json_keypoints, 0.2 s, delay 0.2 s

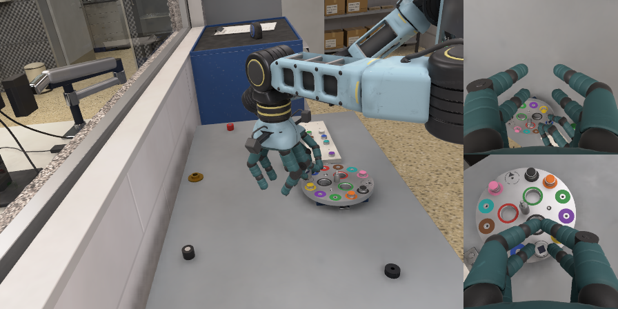R 415 -23 61, -51 39 -77, 61 79 0, 0, tips 19 -7 130, 19 7 130, -19 16 131, -19 -14 131. L 507 154 145, 0 1 -100, 84 -54 0, 30, tips 18 23 131, 19 -23 131, -19 -22 131, -19 23 131. Base. Camera 540 767 531, 7 -88 -46, -99 -2 -11
{"right": {"points": [475.9, -69.7, 152.6, 408.6, -30.8, 60.7, 420.8, -14.9, 60.7], "thumb": [18.6, -6.8, 130.5], "index": [18.6, 6.7, 130.1], "middle": [-18.6, 16.1, 131.1], "ring": [-18.6, -14.2, 131.1]}, "left": {"points": [506.3, 152.3, 264.7, 527.5, 140.2, 144.6, 485.7, 167.3, 144.8], "thumb": [18.5, 22.8, 131.0], "index": [18.6, -23.2, 131.0], "middle": [-18.6, -22.4, 131.2], "ring": [-18.6, 23.2, 131.0]}, "base": [0.0, 0.0, 0.000]}

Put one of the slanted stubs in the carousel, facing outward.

{"right": {"points": [474.6, -69.8, 144.6, 407.3, -30.9, 52.6, 419.5, -15.0, 52.6], "thumb": [18.6, -5.6, 130.0], "index": [18.6, 4.4, 129.2], "middle": [-18.6, 11.5, 129.6], "ring": [-18.6, -9.6, 129.9]}, "left": {"points": [506.3, 152.2, 264.7, 527.4, 140.3, 144.6, 485.8, 167.3, 144.8], "thumb": [18.5, 23.2, 131.0], "index": [18.6, -23.6, 131.2], "middle": [-18.6, -22.6, 130.8], "ring": [-18.6, 23.6, 131.0]}, "base": [-0.1, 0.0, 0.000]}
